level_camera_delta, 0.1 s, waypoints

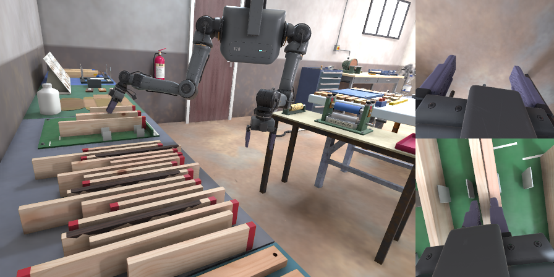R -534 386 1367, -44 87 -23, -47 0 88, 20. L 254 393 1000, 0 100 0, -100 0 7, 94. Base. Camera 489, 3 35 93, 100 -7 0

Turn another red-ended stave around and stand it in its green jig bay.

R501496500 L500499500 B500499500
